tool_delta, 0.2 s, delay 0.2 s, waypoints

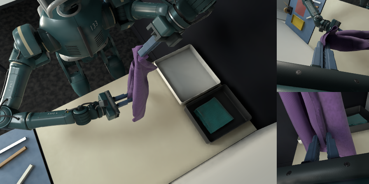R -58 799 322, 86 25 45, 47 0 -88, 15. L 4 498 346, -65 72 -25, 54 66 52, 3. Base. Camera 1807, -2 92 40, 100 2 0

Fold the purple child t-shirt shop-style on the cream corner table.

R500500500500501499485 L500500500500500500498 B500500500
